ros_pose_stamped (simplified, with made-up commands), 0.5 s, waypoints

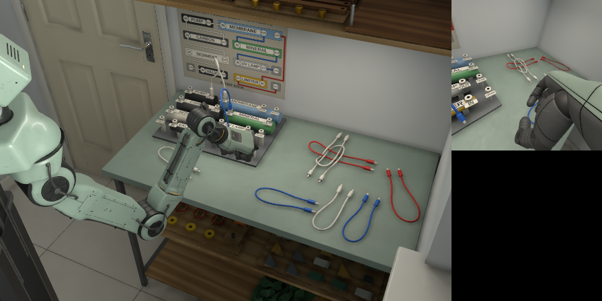R 601 331 157, -2 35 -94, 99 -10 -6, 14, tips 22 33 128, 23 79 130, 8 53 90, -13 48 79. Base. Camera 406 -917 1249, 9 76 -65, 99 -16 -4
pose: {position: {x: 0.6009, y: 0.3311, z: 0.1568}, orientation: {x: -0.734, y: -0.656, z: -0.110, w: 0.137}}
gripper: {position: 0.0137}
thumb: {thumb_x: 0.0224, thumb_y: 0.0332, thumb_z: 0.1284}
index: {index_x: 0.0231, index_y: 0.0793, index_z: 0.1303}
middle: {middle_x: 0.0083, middle_y: 0.0526, middle_z: 0.0899}
ring: {ring_x: -0.0133, ring_y: 0.0484, ring_z: 0.0794}
base: {forward: 0.0000, left: 0.0000, turn_left: 0.000}

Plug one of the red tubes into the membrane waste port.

pose: {position: {x: 0.6004, y: 0.3313, z: 0.1570}, orientation: {x: -0.735, y: -0.656, z: -0.110, w: 0.136}}
gripper: {position: 0.0139}
thumb: {thumb_x: 0.0225, thumb_y: 0.0325, thumb_z: 0.1290}
index: {index_x: 0.0230, index_y: 0.0791, index_z: 0.1303}
middle: {middle_x: 0.0083, middle_y: 0.0527, middle_z: 0.0900}
ring: {ring_x: -0.0134, ring_y: 0.0484, ring_z: 0.0795}
base: {forward: -0.0442, left: 0.0051, turn_left: -0.229}
